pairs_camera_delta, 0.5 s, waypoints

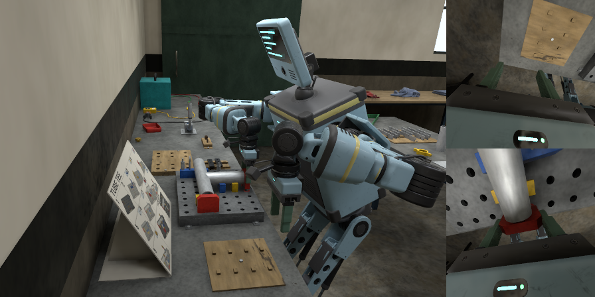R 93 111 1388, -4 95 32, -15 -32 93, 76. L 140 173 846, -3 94 33, -16 -33 93, 69. Base. Camera 649, 4 -94 -33

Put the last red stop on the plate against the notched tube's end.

R: position x=+0 y=+10 z=+3 rotation rx=+0.0 ry=+0.0 rz=+0.1 grip=-10 | L: position x=+0 y=+0 z=+0 | base forward=+0 left=+0 turn_left=+0.0
